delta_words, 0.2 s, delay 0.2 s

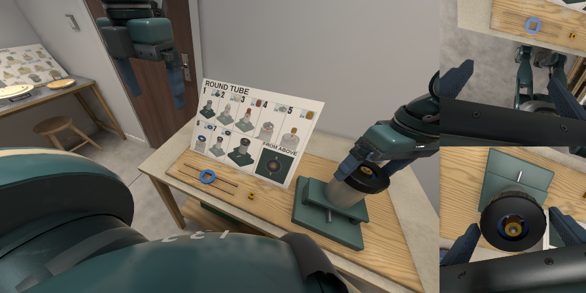R 326 274 197, 0 100 0, -100 0 -9, 102. L -131 135 291, 0 100 0, 89 0 -45, 110. Base. Camera 1285, 0 69 72, 100 0 0

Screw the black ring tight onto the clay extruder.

R right 0 ccw 52 L right 0 B500500500
